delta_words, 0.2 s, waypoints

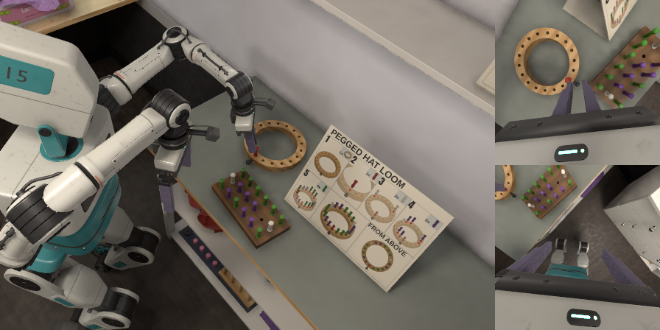R -105 862 599, 0 100 0, -19 0 -98, 128. L 97 1065 907, 23 97 -1, -9 1 -100, 24. Base. Camera 1178, 6 79 61, 100 -8 0

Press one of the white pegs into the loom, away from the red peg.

R right 0 L left 23 up 2 near 35 tipnear 1 cw 6 tipright 2 open 4 B500500500
